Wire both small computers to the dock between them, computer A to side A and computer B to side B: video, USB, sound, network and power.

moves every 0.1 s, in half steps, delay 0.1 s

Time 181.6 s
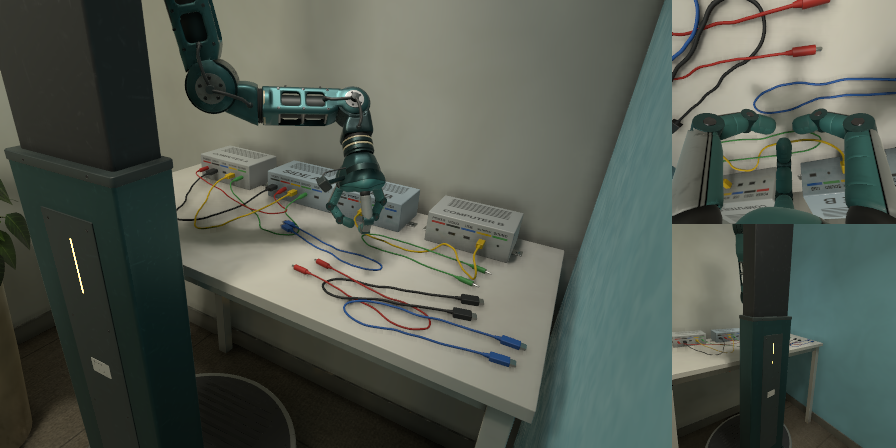C526 R518596446507600499475503597022t500481636i517510636m484509637e445530453

R447524545486432499500
R453536541487438498500
R460544536491450498500
R470542526496470499500
R481534516
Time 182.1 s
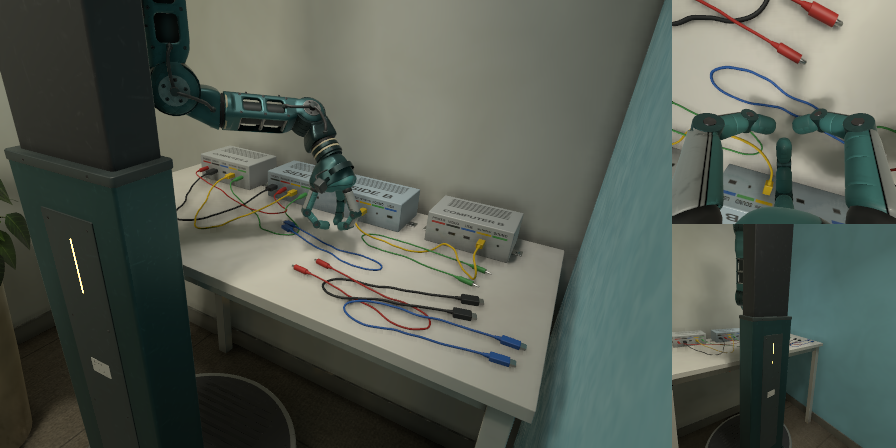C526 R506603457510599491427513567022t500481636i517510636m484509637e429531449

R491520508
hold
R500500500500500500500
hold
R500502500t500503500i498499500m503498500
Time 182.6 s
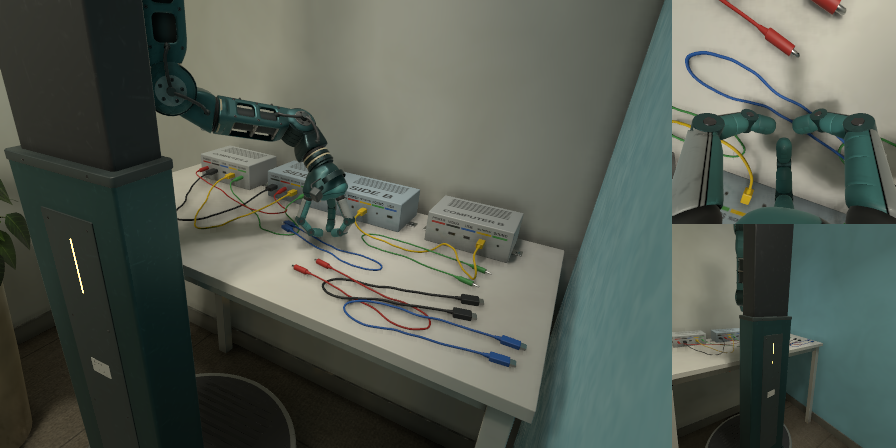C526 R503607459510599491424514563022t500481636i517510636m484509637e428531449

R500516500t500501499i499499499m502499499
R500532500t500503499i496498498m504498498
R500536502t500503500i497498500m502499500
R500528502t500501500i498499499m502499499
R500516500t500500501i500500501m501500501
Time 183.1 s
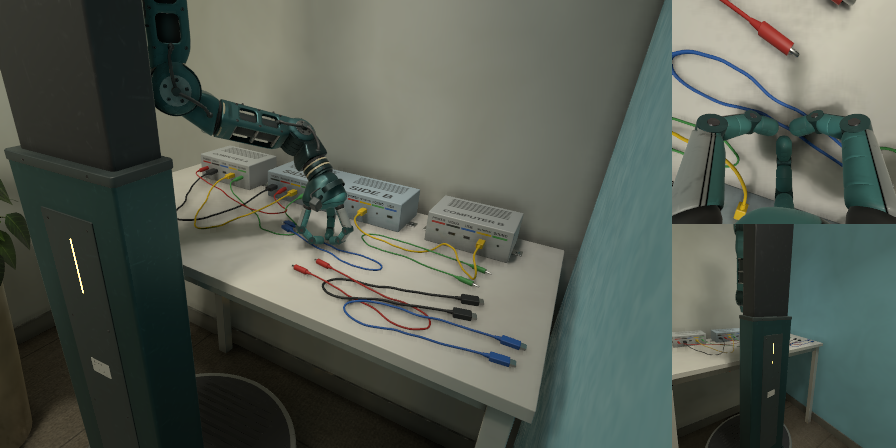C526 R503613459510599491424514563014t500485636i514508636m487507636e429531450

R500508498t500504501i497498501m503498501
hold
R504504499t500504500i496498500
R519504492t500501499i498499498m503498498
R538504487t500503498i495497497m505497496
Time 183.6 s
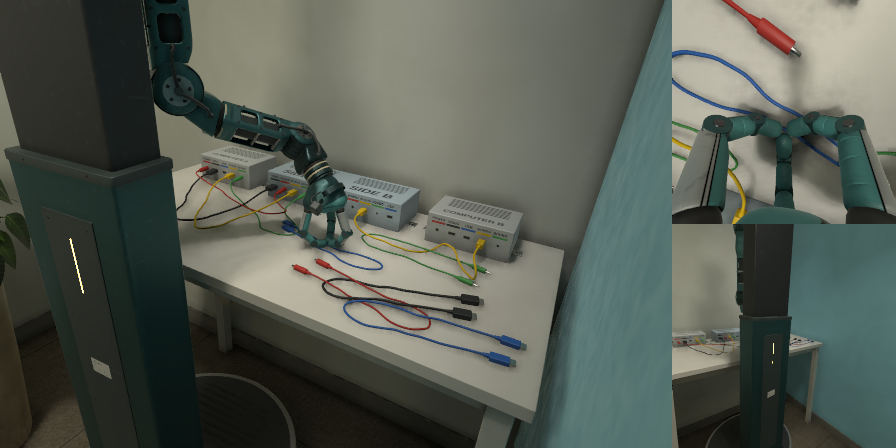C526 R504615459510599491424514563006t500489636i510506636m491505636e431531450

R550502482t500504498i494496496m507496495
R552502482t500503499
R552502482
R552500482t500503499i495497497
R552500482t500502499
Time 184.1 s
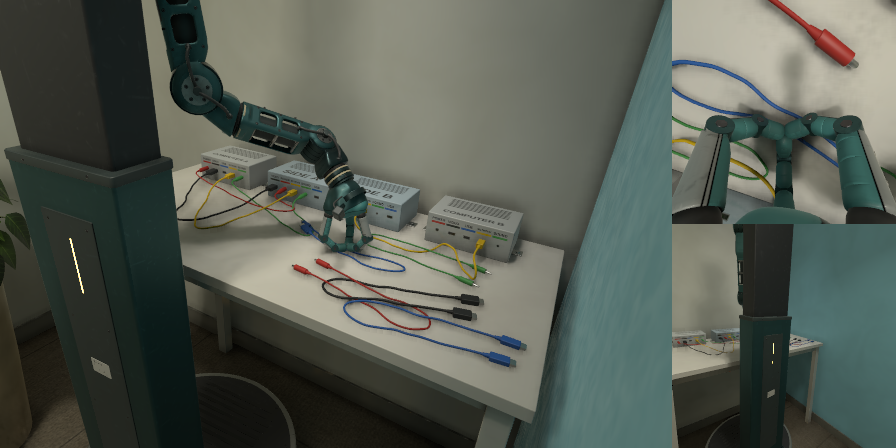C526 R516615454510599491424514563001t500492634i509505635m493504635e439531453

R549502481t500501500i495497498m505497497
R550502482t500500501i497498499m504498499
R548500483t500499501m503498499
R534498487t500497501i500500499m500500499
R515490493t500492501i504503500m495503500
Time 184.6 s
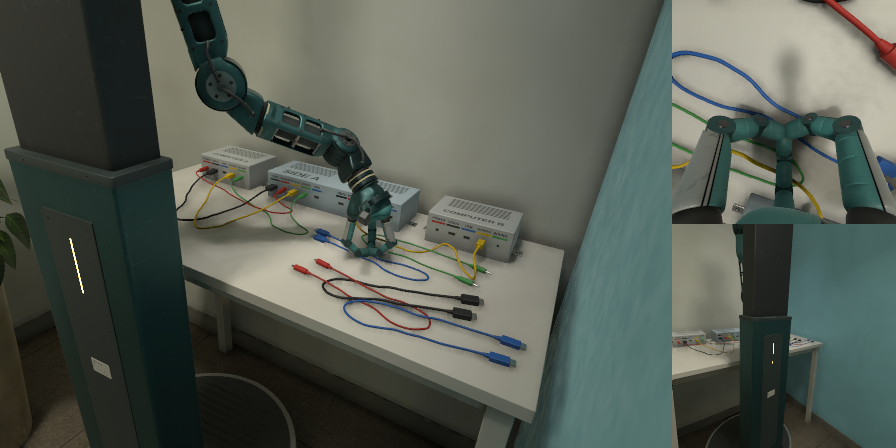C526 R528615450510599491424514563001t500492635i508505635m493504636e451529455

R502466500t500490502i507504501m491505501
R498446500i507504502
R496458501
R496482501
Rt500499500
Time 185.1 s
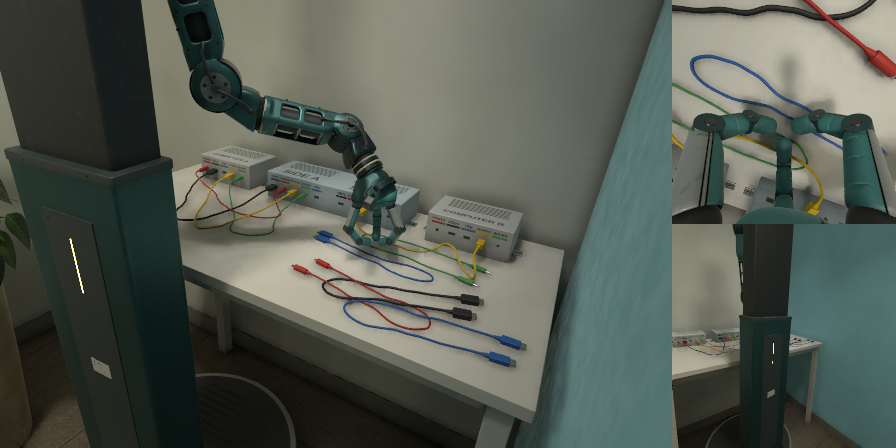C526 R529607449510599491424514563020t500482637i516509637m484509637e448530454

hold
R502502500
hold
R494488503500502500500
R484464511500508502500
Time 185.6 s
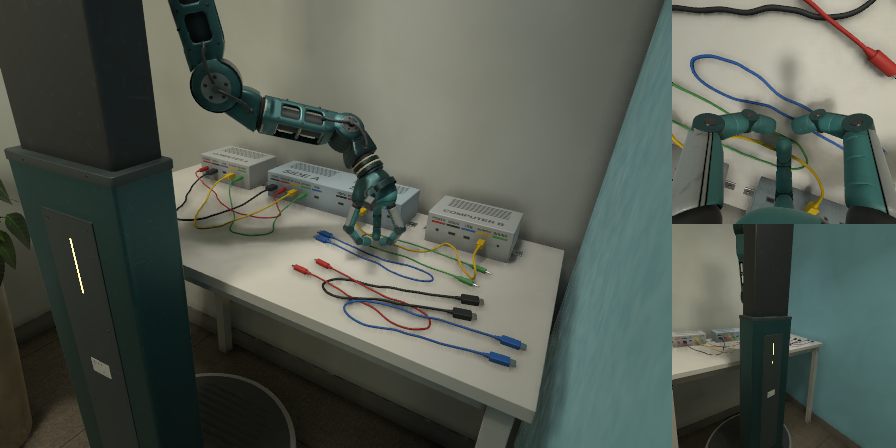C526 R529606450510599491424514563021t500481637i516509637m484509637e448530454

R473452521500522510500
R466454533502546520500
R460466538505564528500
R456480539508572529500
R454494537512572530500
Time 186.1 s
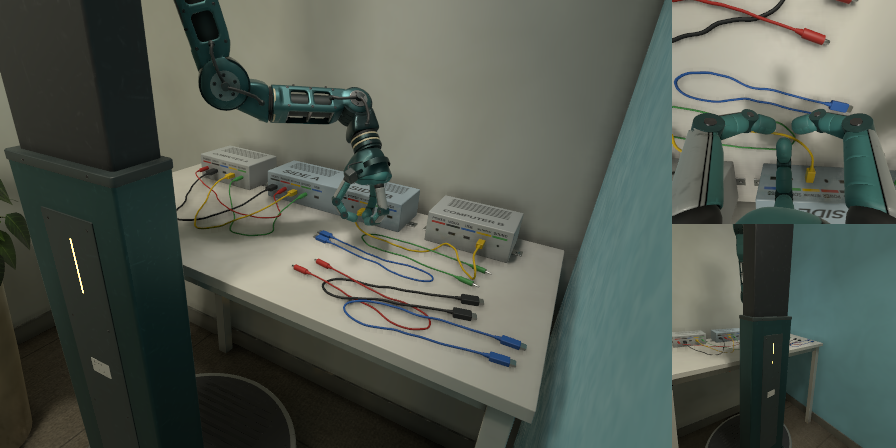C526 R520597457493600493449503586021t500481637i516509637m484509637e451529456

R452504538514572530500
R454514535515568526500
R455522531516562521500
R460528528513544514500
R470528524507522507500
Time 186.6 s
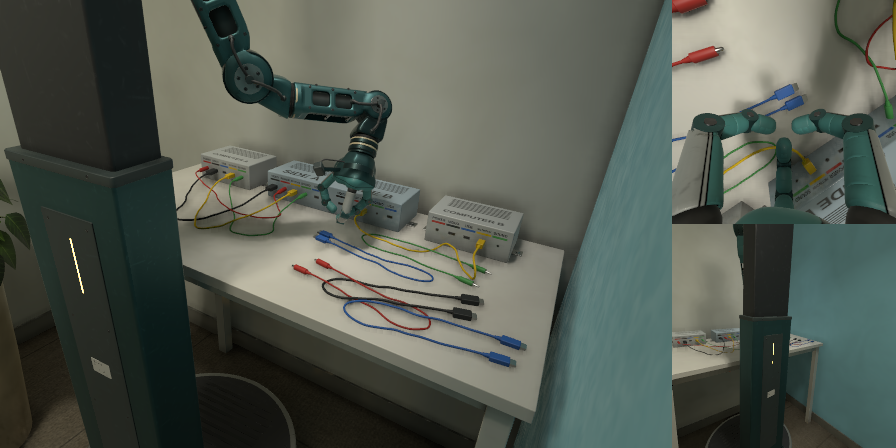C526 R508599466474595516506486599021t500481637i516509637m484509637e462526459

R481522516503508504500
R491510508
hold
R500500500
hold
hold
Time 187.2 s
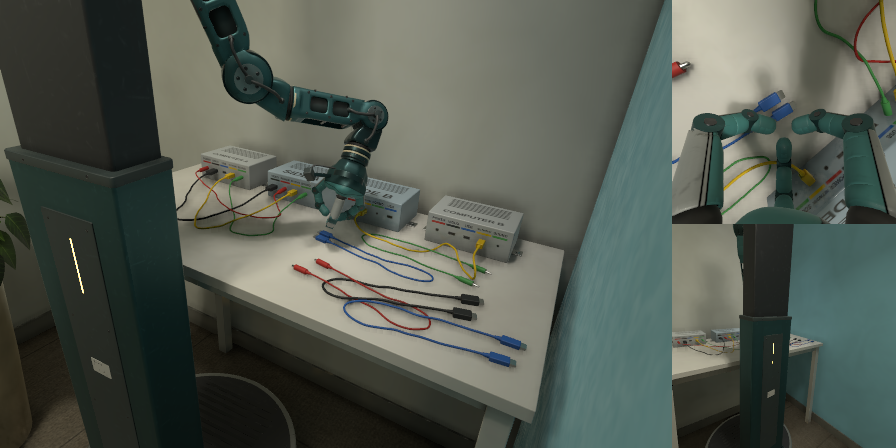C526 R504603469473595519513484598021t500481637i516509637m484509637e461526459

R498520500500504498500
R498540498500508498500
R498546498500508500500
R500540500500506500500
R500530500
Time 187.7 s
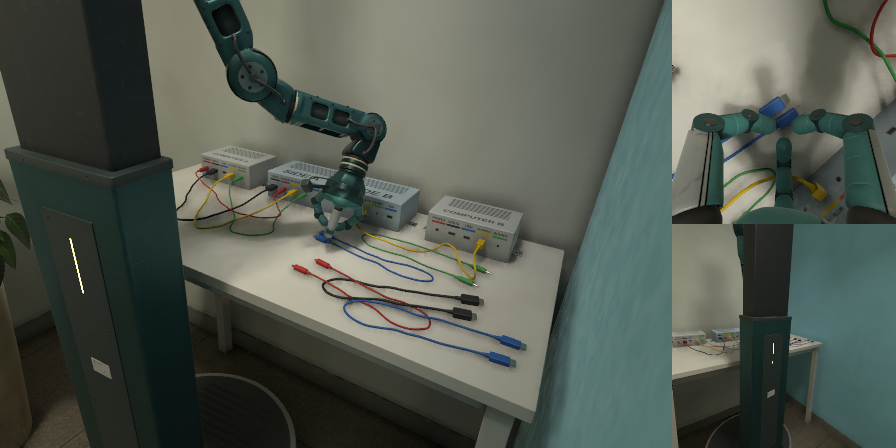C526 R504610469475595520517484597021t500481637i516509637m484509637e463525459

R500518500t500503500i497498500m503498500
R498516500t500500501i498499499m502499499
R498518500t500500501i495497497m505497497
R496516503t500502501i492495494m508495494
Rt500503501i490494492m510494492
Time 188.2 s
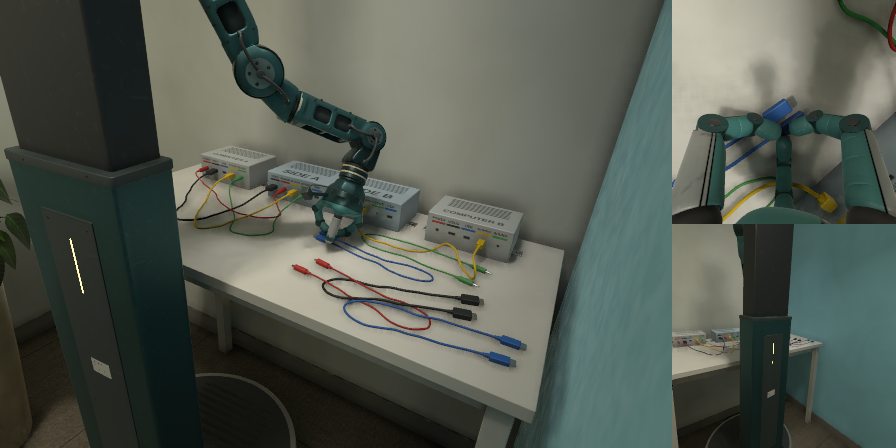C526 R504614468475595520518484597010t500488630i512507635m488507635e467523460

Rt500503502i492495494m508495494
Ri494496497m506496497
Rt500501503
Rt500502502i494497498m507496497
R494506501t500503501i494496497
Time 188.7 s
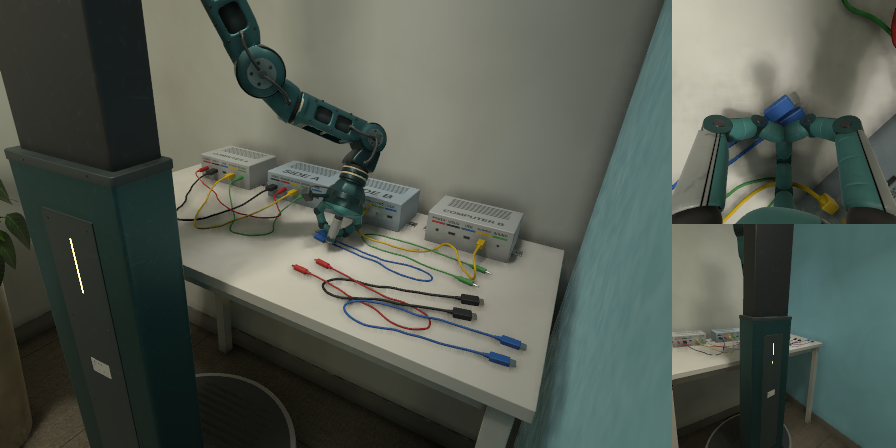C526 R505614469476595520518484597000t500492630i507504632m493504632e467523460

Rm507496496
R494506501t500503500i493496496m508495495
R494502501
R494494501t500504500
R494484501t500504499i492496495
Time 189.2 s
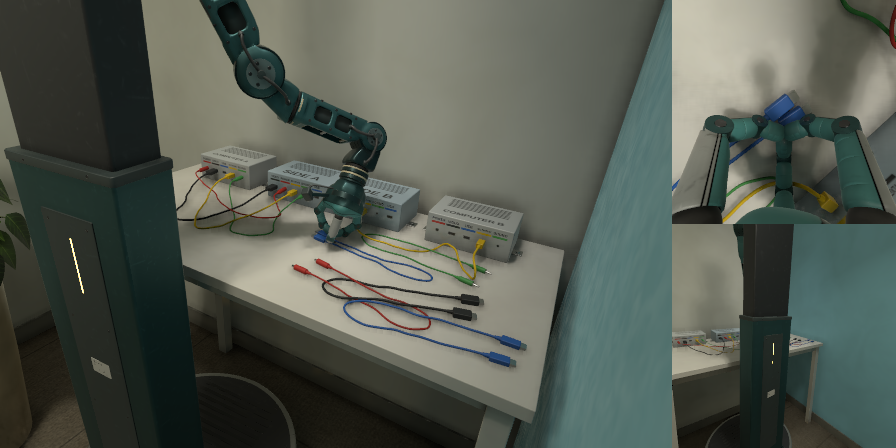C526 R505614469475595520518484597000t500492632i507504633m493504634e467523460

R498466500t500505498i492495494m509495493
R498454500i491495494m509495493
R498458500t500498504i501500503m500500503
R498476500t500501503i498499502m502499502
Rt500502502m503498501
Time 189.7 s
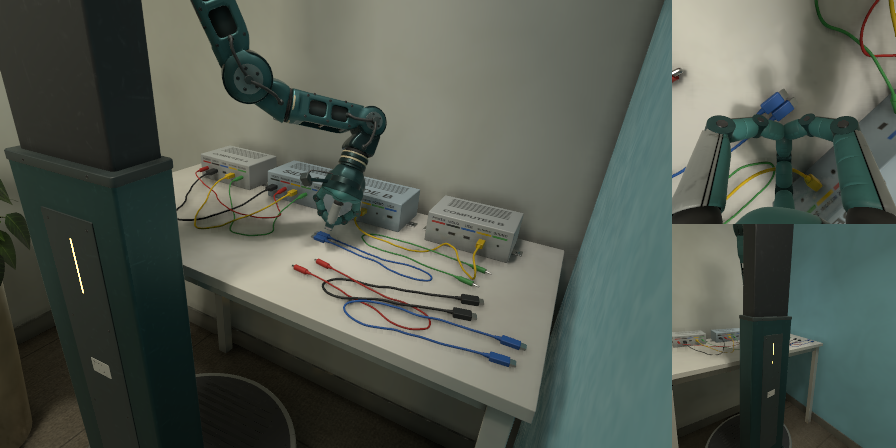C526 R504605469475595520518484597000t500492635i507504636m493504636e461526459

Rt500504501i496498500
R500500500t500502499i496498497m504497497
R500496500t500502498i495497497m505497496
R500492500500502500500t500503498i495497496
R500492500
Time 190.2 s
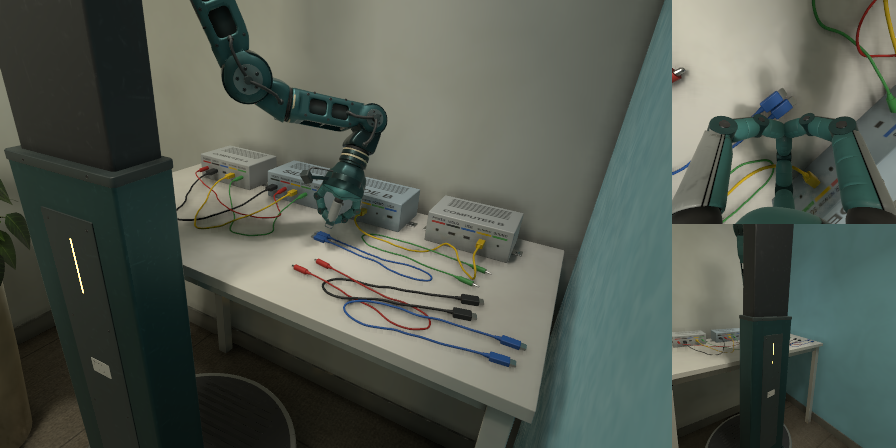C526 R504604469475595520518484597000t500492637i507504638m493504638e461526459

hold
Rm505497496
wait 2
Rt500500499i498499498m503498497
Rt500494499i504502498m497502498
Rt500489500i509505499m491505499
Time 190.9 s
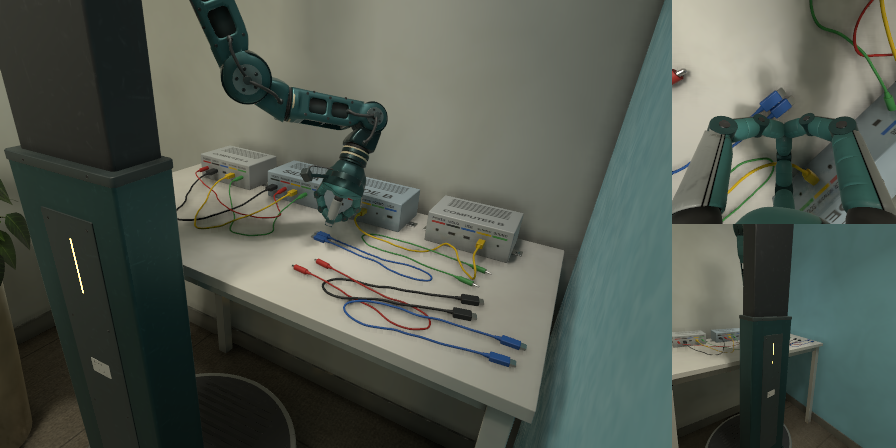C526 R504604469475595520518484597000t500492637i507504637m493504638e461526458

Rt500490500i509505499m491505499
hold
Ri503502500
hold
hold
R507498503499504496500t500494500i505503500m494503500
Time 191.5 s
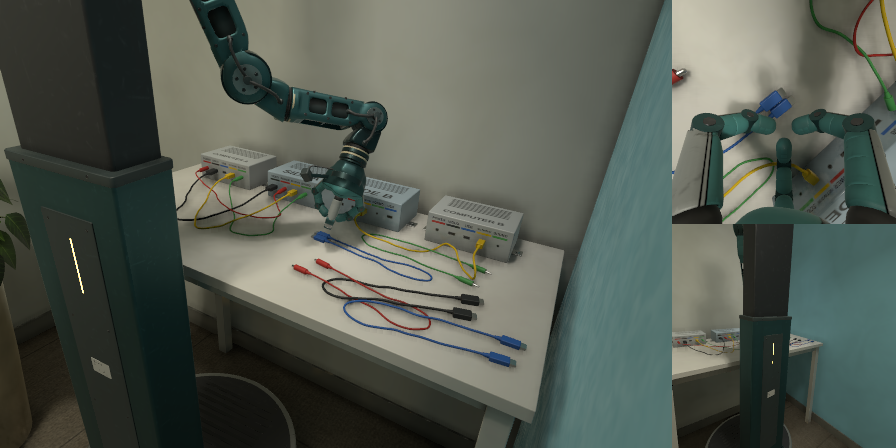C526 R504604469475595520518484597021t500481636i516509636m484509636e461526458

R513494506500512492500t500488501i510506500m490506500
R514492508499522482500t500486504i514508506m486508506
R511494506497532472500t500486509i513507509m487507509
R507498505496534470500
R507498505497532472500t500496504
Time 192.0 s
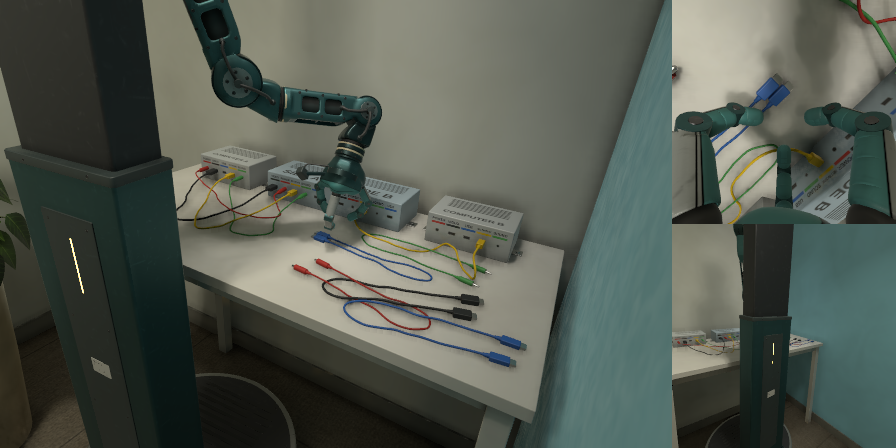C526 R508602470493597521533482593056t500463643i531518643m469518643e456527457

R509500506496522480500
R512500508498514488500
R511500506
R507500503500502498500
hold
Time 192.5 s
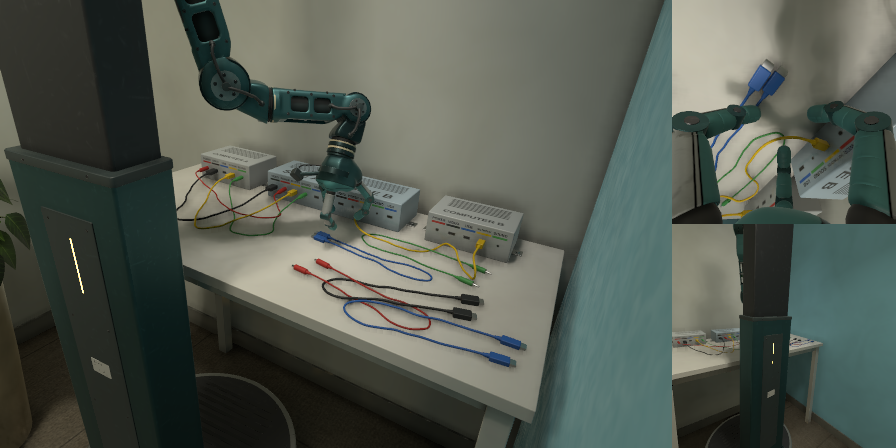C526 R510602472509598519544479587060t500462645i533519645m467519645e451529457

hold
R498520498
R498540498
R500542500
R502530500
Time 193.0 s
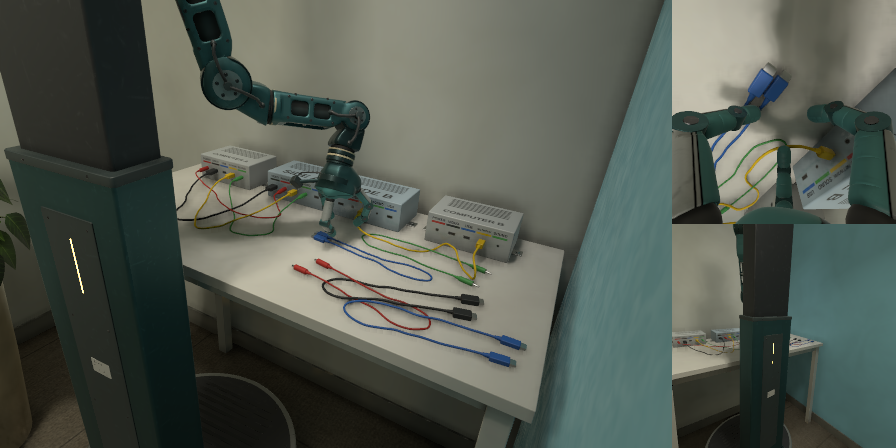C526 R510607472509598519544479588060t500462645i533519645m467519645e452529457

R496516491
R490506479
R485500474
R485500474
R487500474
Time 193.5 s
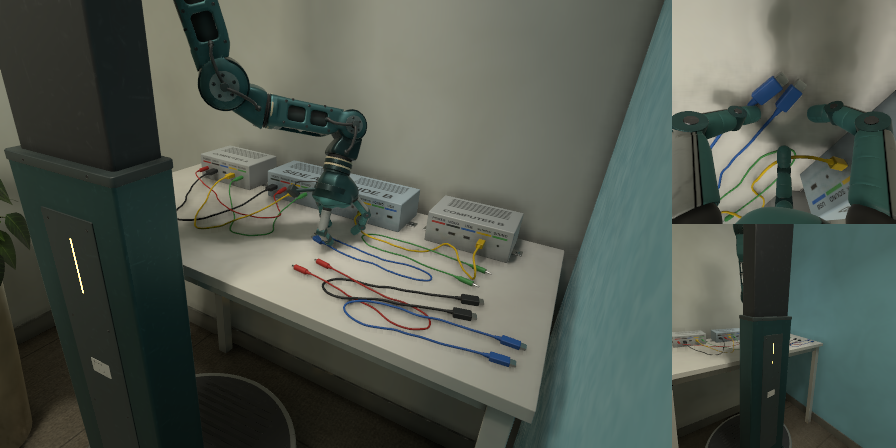C526 R508610468509598519544479587060t500462645i533519645m467519645e451529456

R489498476
R495486485
R497472494t500501497i498499496m502499496
R500460500t500507492i493496491m507496491
R500456500t500512492i490494492m510494492
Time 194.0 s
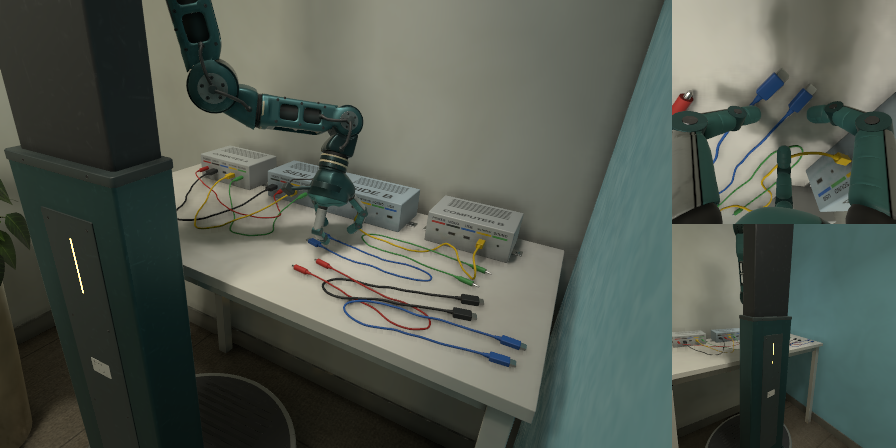C526 R506606464509598519544479588057t500463643i532518642m468518643e447530454

R500468500i490494496m510494496
Ri491495499m508495499
Rt500502500i496497500
Rt500502500i495497500m505497500
Rt500503500i497498500
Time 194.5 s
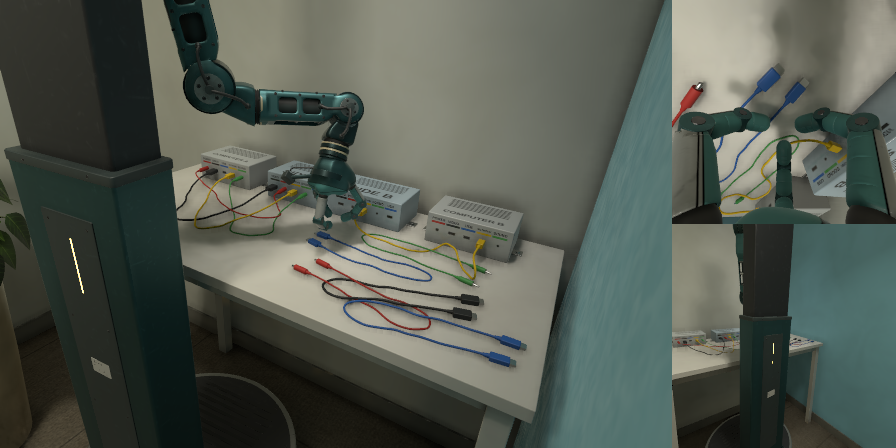C526 R506601464509598519544479588030t500474637i519511637m481511637e445530454

Rt500505500
Rt500503500i499499499m502499499
Rt500505498i495497497m506497496
R502502500t500500499i499500500m500500499
Rt500503498i496498498m503498498
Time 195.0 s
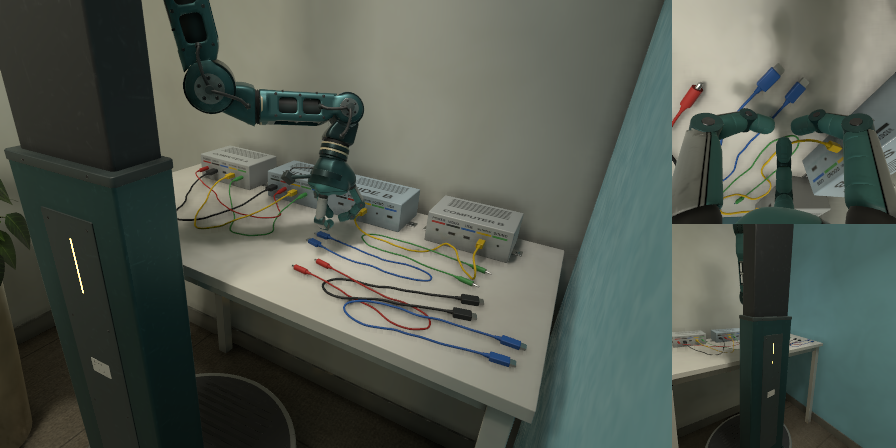C526 R506601464509598519544479588018t500480636i514508635m486508635e445530454

R500500500t500501501i502501501m497502502
hold
R497500505501496504500
R492502510502488510500
R490502512503476518500
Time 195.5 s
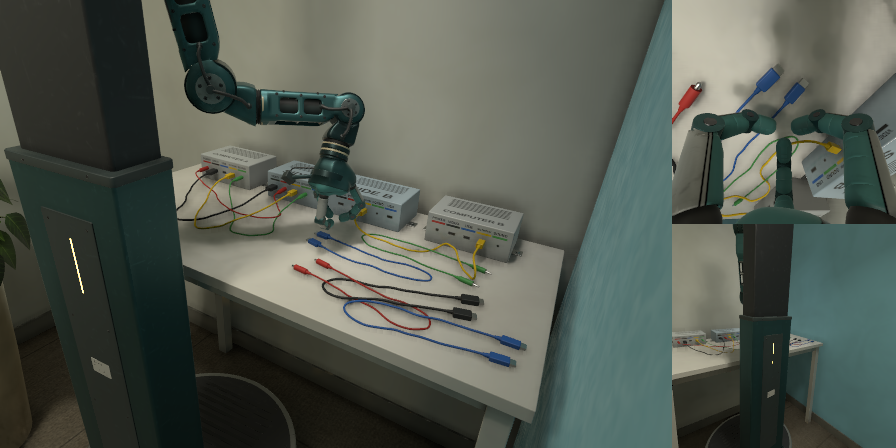C526 R506602464507598520542479588020t500481636i516509636m484509636e446530454

R494502511505464526500
R498502511504458530500
R500504508501462528500
R498504509500470520500
R494502509500482512500
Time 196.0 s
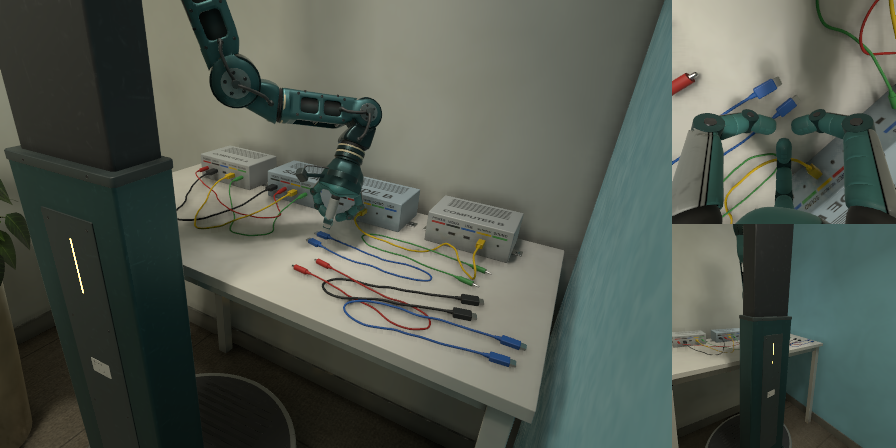C526 R504602467479596520518484597021t500481636i516509636m484509636e456528457

R491502508501490506500
hold
hold
hold
R500522500
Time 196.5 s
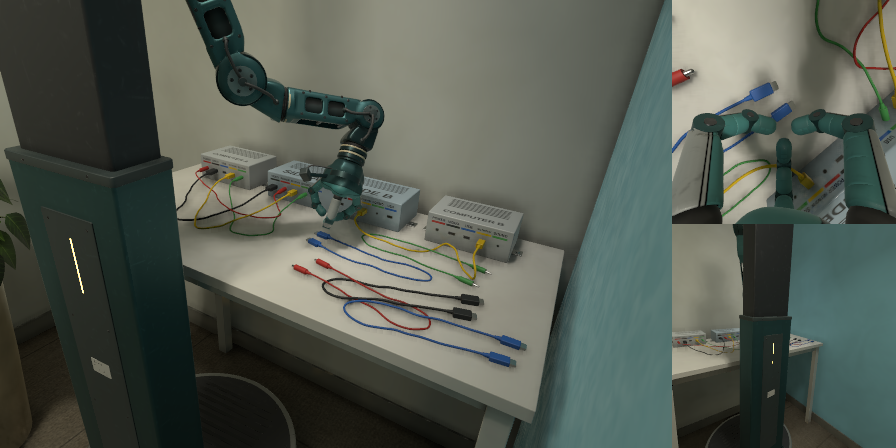C526 R503603468474595519512484598021t500481636i516509636m484509636e459527458

R500542502498500500500
R502548502
R502540500500498500500
R500528500
R500518500t500503500i498499501m502499500
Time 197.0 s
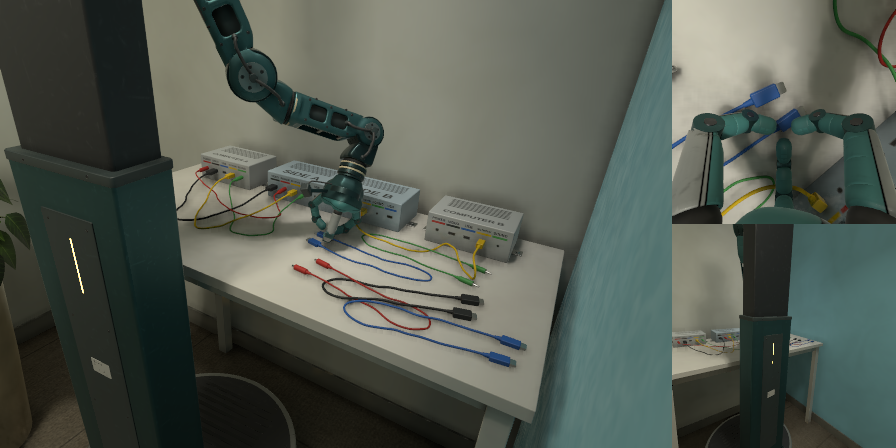C526 R503612468473594518511484598021t500481636i516509636m484509636e463525459

R500510500t500501500i499499500m502499499
R500506500t500504498i495497497m506497497
R500504500t500501500i499500500m501499500
Rt500503498i496498498m503498498
Rt500505497i492496496m507496495
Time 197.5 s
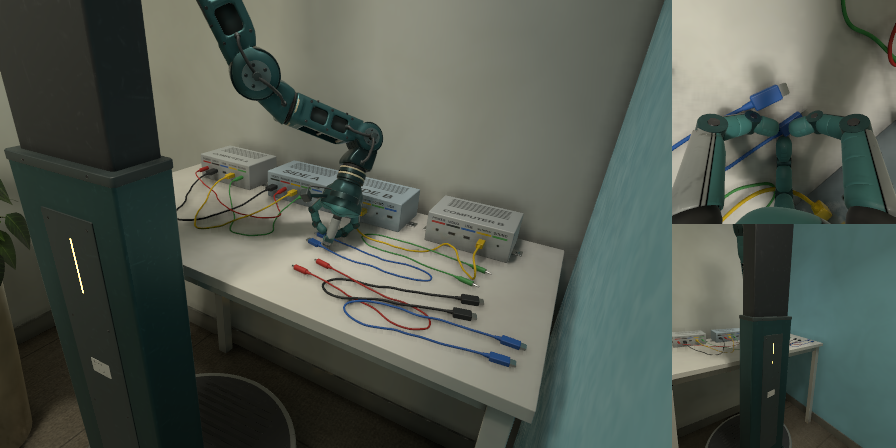C526 R503614468473595518511484598014t500484635i513508634m487508635e465524460

Rt500508496i489494494m510494493
Rt500506497i493496496m508496495
Rt500504498i498499500m505497498
R498498500t500505498i498499501
R500492500i498499500
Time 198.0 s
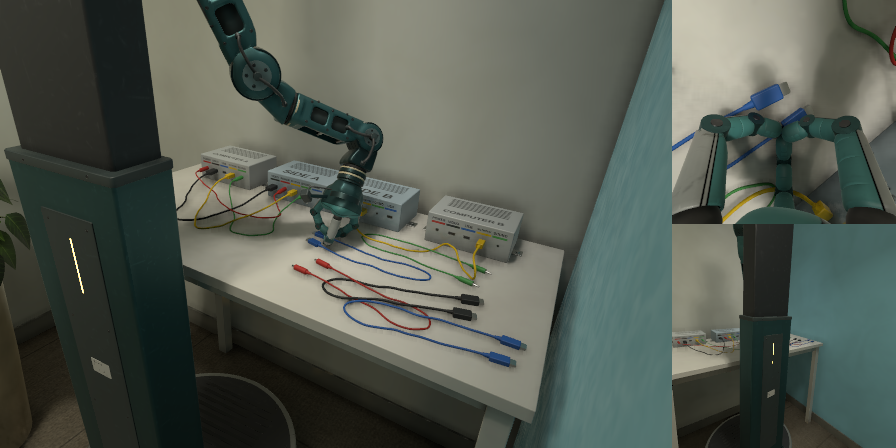C526 R503614468473595518511484598003t500488635i506503631m491505633e465524460

R500488500i497499499m505497497
R500476500t500506497i497498499m506496497
R500462500t500504498i500500501m503498499
R500456500m504498499
R498460500i499500500
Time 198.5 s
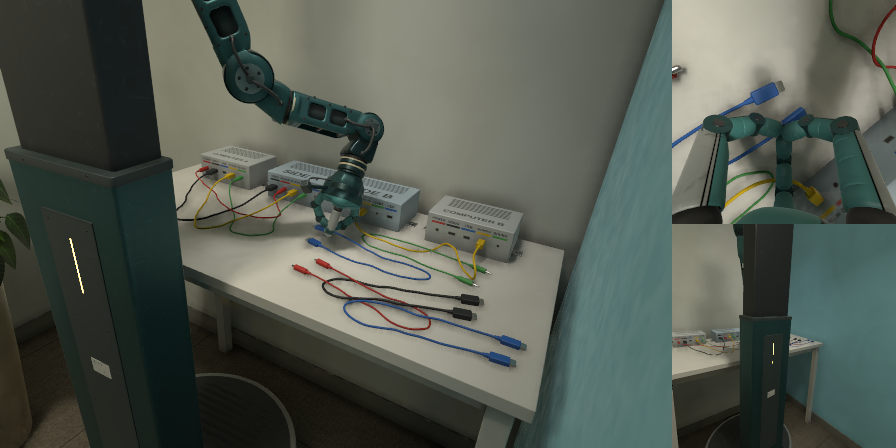C526 R503608468473595518511484598002t500489636i505503633m491505634e462526459

R498474500t500505497i498499499m506497497
Rt500504498i499499500m505497498
Rt500505497i497499499m506497497
R502500500i498499499m505497497
Ri497499498m506497496
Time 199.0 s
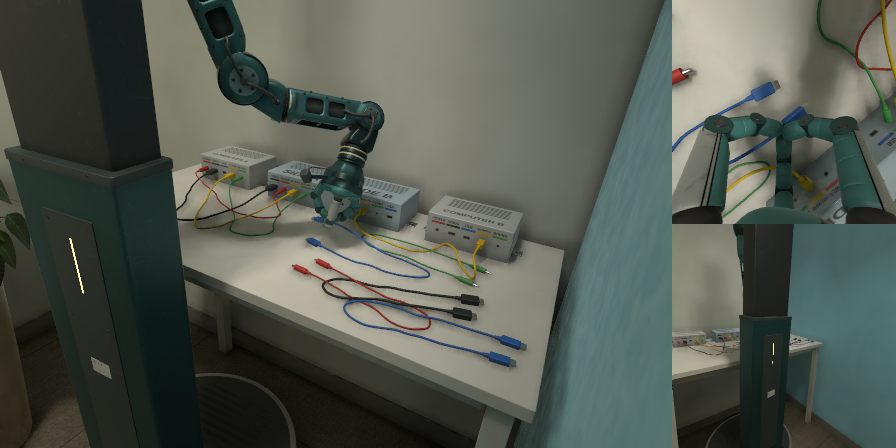C526 R503604468473595518511484598002t500489637i505503634m491505636e459526458

Rt500506496i496498497m507496495
R498496502500502500500t500507495i495497496m508495494
R488480512500506500500
R474464523502514498500
R463466529510528486500i495497497
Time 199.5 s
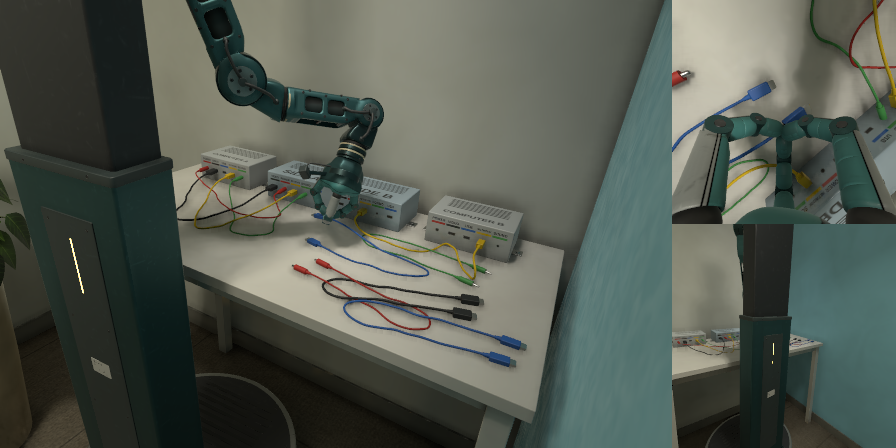C526 R502601470474595519514484598001t500489637i505503634m491505636e458527458

R455476533518544474500t500508495i494497496m510494493
R453486533522558476500t500509494i493496495m511494492
R455494531521568484500t500510493i492495494m512493491
R461500530522572496500
R467504531519574505500t500509493i493496494
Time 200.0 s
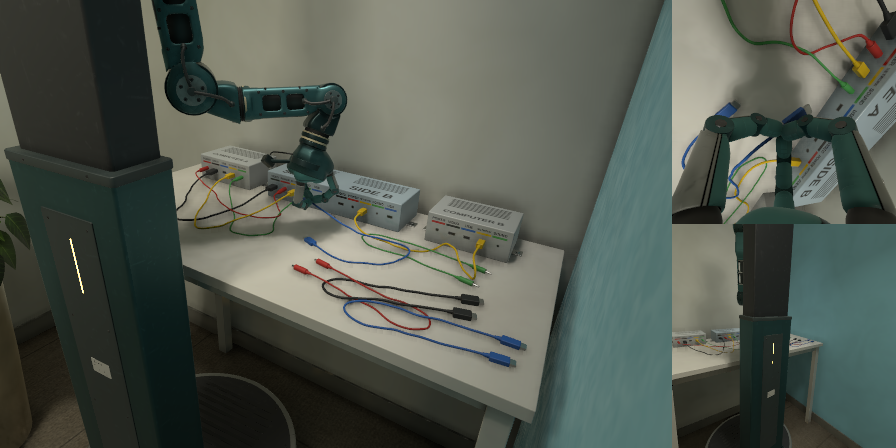C526 R491596479504592538552466578001t500490637i505503634m491505636e437531452

R470508534514574512500t500510493i492495493
R470512536510574519500i493496494m512493491
R475520539506574521500i492495493
R483528542501572518500m513493490
R498534541502564510500
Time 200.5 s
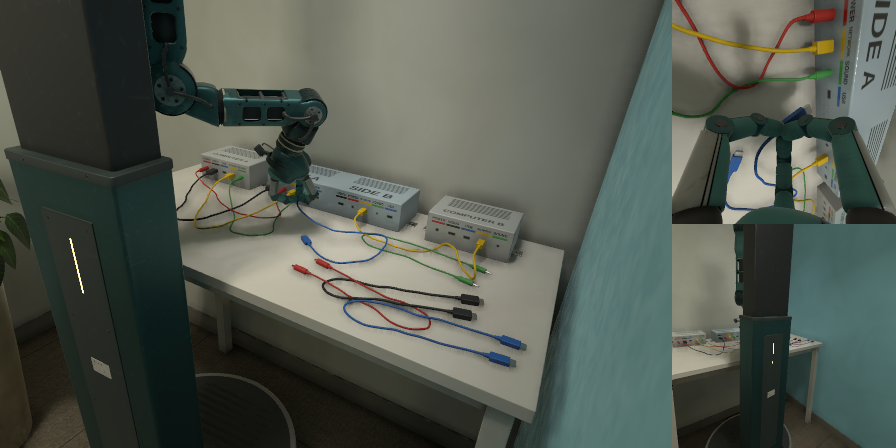C526 R485600488519590538592469526001t500490637i505503634m491505636e428531450

R511534537502554502500
R518524533502534498500
R518514531502514498500
R512506520t500509494i493496495m511494492
R505502507t500508495i495497496m509495494
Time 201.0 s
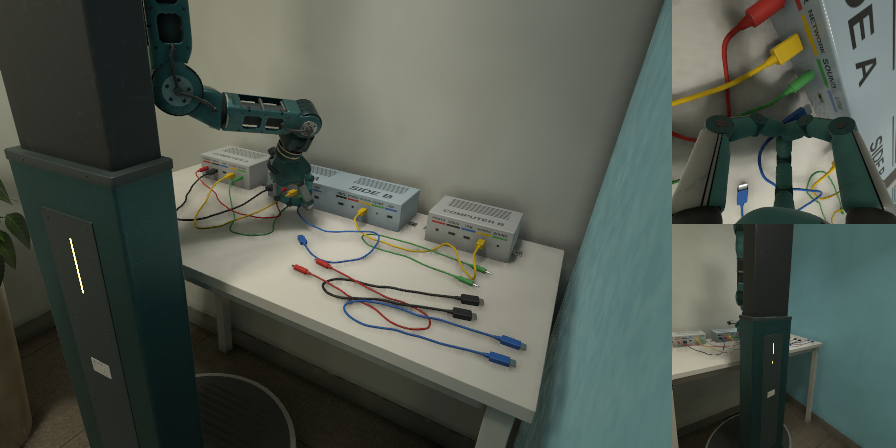C526 R488606497529590531595471495001t500490637i505503634m491505636e430531450

hold
Rm510494493
hold
hold
hold
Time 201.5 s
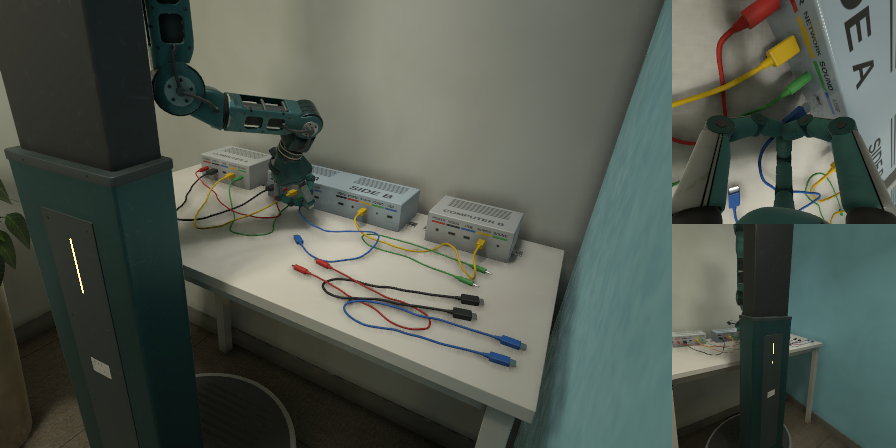C526 R488606497529590532595471495001t500490637i505503635m491505637e431531450

hold
hold
hold
hold
hold
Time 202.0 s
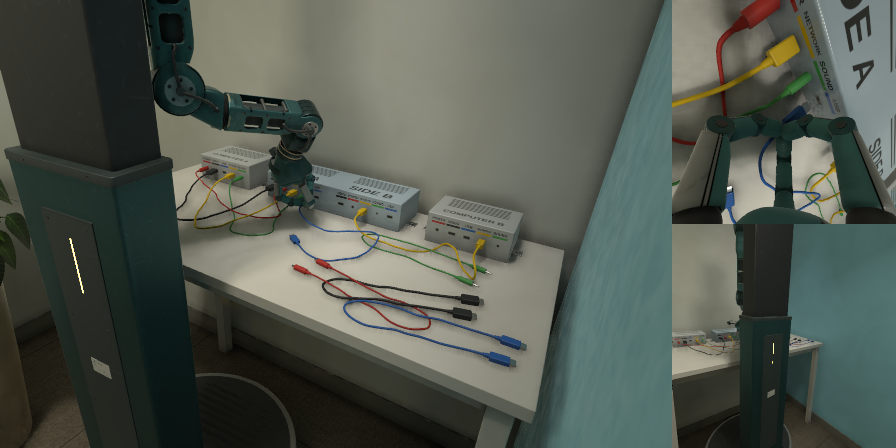C526 R488606497529590532595471495001t500490637i505503635m491505637e431531450

hold
hold
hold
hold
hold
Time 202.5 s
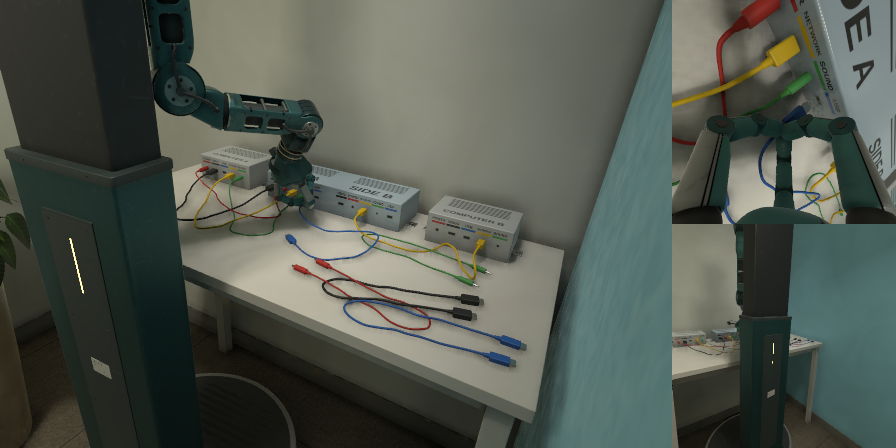C526 R488606497529590532595471495001t500490637i505503635m491505637e431531450

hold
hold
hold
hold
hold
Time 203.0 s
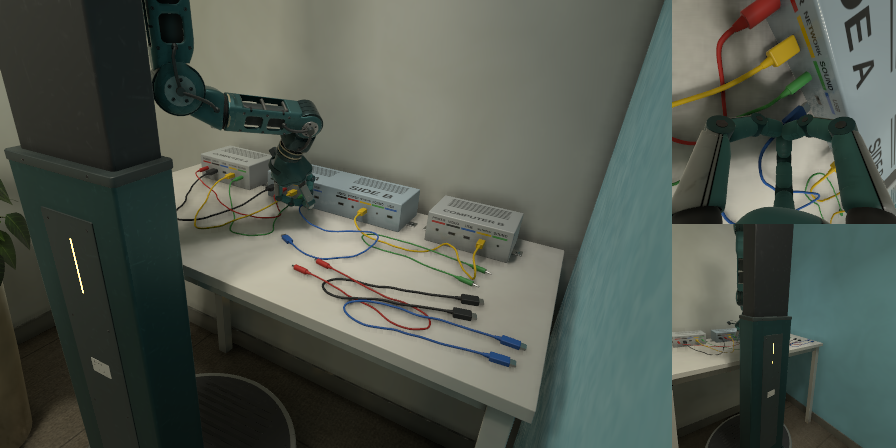C526 R488606497529590532595471495001t500490637i505503635m491505637e431531450

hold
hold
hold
R503500506505502495500
R506500509510502488500
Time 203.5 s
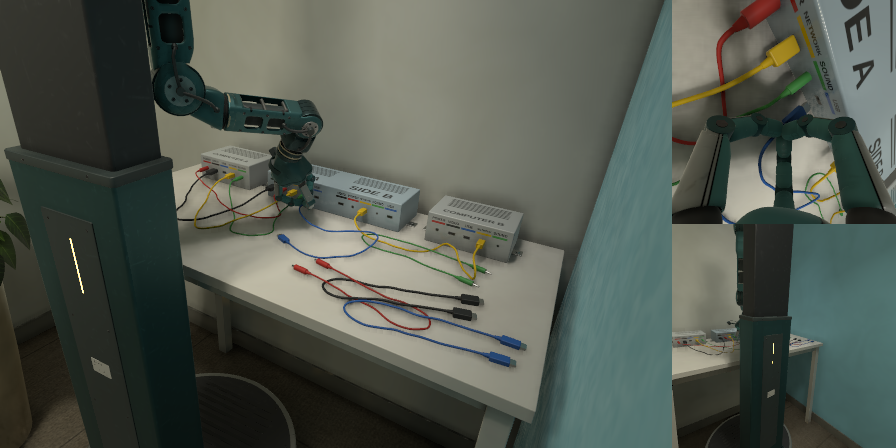C526 R488606498530590532595470495001t500490637i505503635m491505637e431531450

R506500511510500488500
R506500511507498493500
R506500509504500497500
R506500509
R506500509
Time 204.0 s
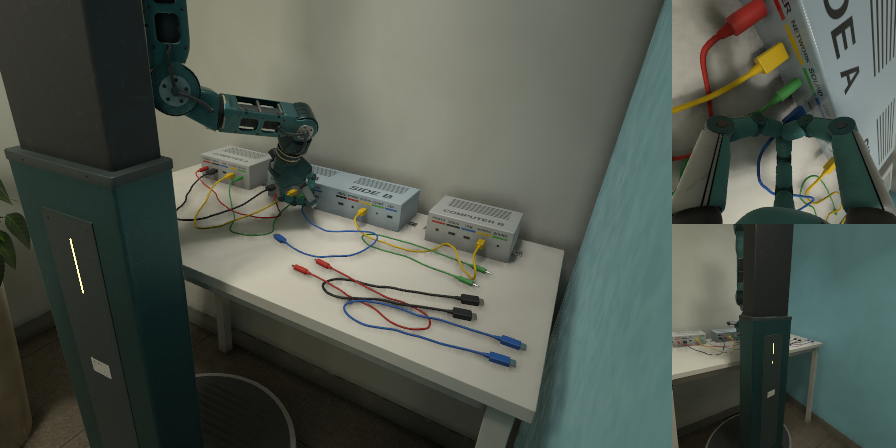C526 R490606500536586537593465493001t500490637i505503635m491505637e429531449

R508498511
R508498511t500509494i493496495m511494492
Rt500510493i492495494m512493491
Rt500511492i491495492m513492489
hold
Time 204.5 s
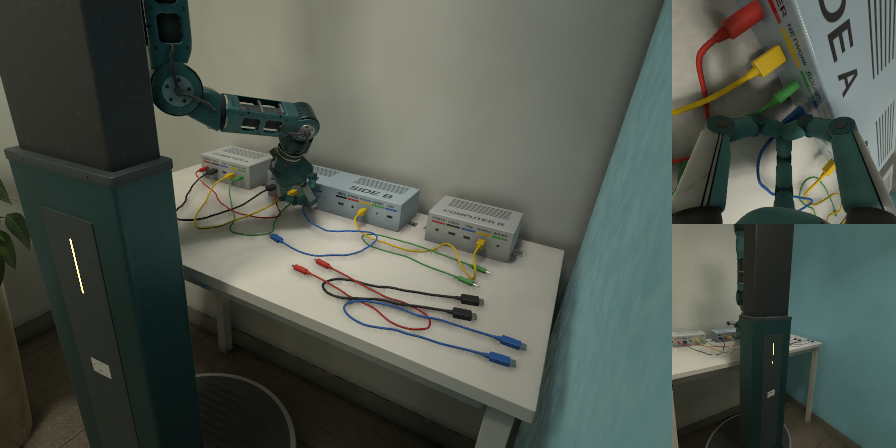C526 R490606501535586537593465493001t500490637i505503634m491505637e430531450

hold
hold
hold
hold
hold
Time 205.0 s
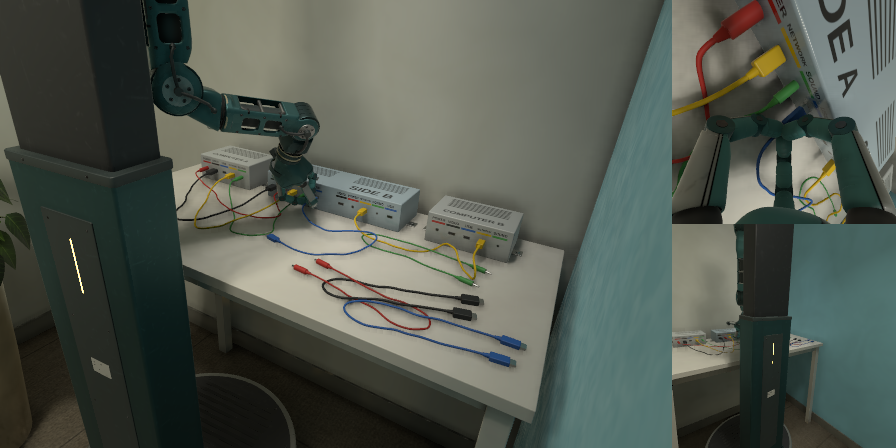C526 R490606501535586537593465493001t500490637i505503634m491505637e430531450

hold
hold
hold
hold
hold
